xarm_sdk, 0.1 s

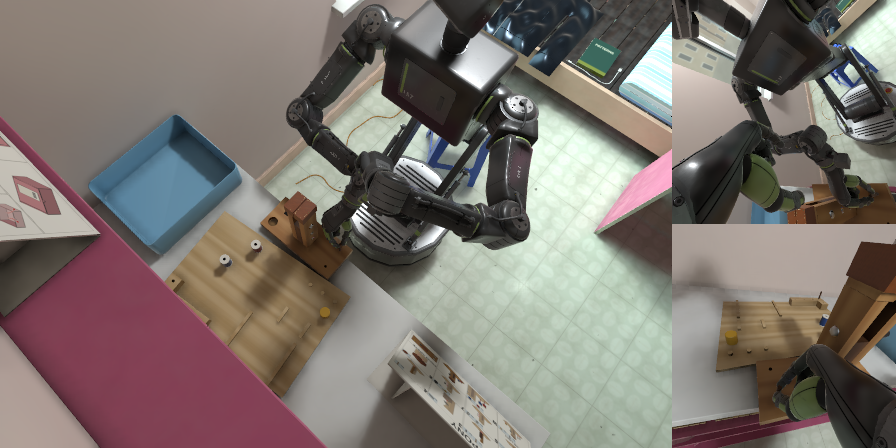R 495 54 74, 24 39 -89, 88 -48 3, 0, tips 15 36 124, 17 55 126, 7 44 67, -10 42 60, -21 40 54. L 422 68 380, 16 -31 -94, 90 44 1, 46, tips 15 -5 124, 15 -88 125, 7 -43 74, -10 -40 66, -21 -39 59. Base. Camera 802 305 1261, -27 -24 -93, -67 74 1
right.set_servo_cartesian([494.8, 54.4, 74.1, 178.2, -26.9, 62.3])
right.set_gripper_position(0)
right.move_thumb(15.1, 36.2, 123.7)
right.move_index(16.5, 55.4, 125.8)
right.move_middle(6.8, 43.8, 66.8)
right.move_ring(-9.9, 41.6, 59.8)
right.move_little(-21.1, 40.1, 54.4)
left.set_servo_cartesian([422.0, 68.1, 379.9, 179.3, 20.3, 115.7])
left.set_gripper_position(407)
left.move_thumb(15.2, -5.0, 124.4)
left.move_index(14.9, -88.4, 125.4)
left.move_middle(6.5, -43.4, 73.7)
left.move_ring(-10.2, -40.0, 66.0)
left.move_little(-21.2, -39.2, 59.4)
base.move(0.0, 0.0, 0.0)

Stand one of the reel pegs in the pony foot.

right.set_servo_cartesian([495.6, 54.1, 71.5, 178.2, -26.9, 62.3])
right.move_thumb(15.8, 39.7, 122.6)
right.move_index(17.1, 51.4, 124.6)
right.move_middle(6.8, 43.8, 66.1)
right.move_ring(-10.0, 41.5, 58.9)
right.move_little(-20.7, 40.1, 54.6)
left.set_servo_cartesian([422.1, 68.2, 379.8, 179.2, 20.2, 115.6])
left.move_thumb(15.4, -4.3, 124.4)
left.move_index(14.9, -88.7, 125.4)
left.move_middle(6.6, -43.4, 73.8)
left.move_ring(-10.3, -39.9, 66.0)
left.move_little(-20.8, -39.2, 59.3)
base.move(-0.1, 0.0, 0.0)
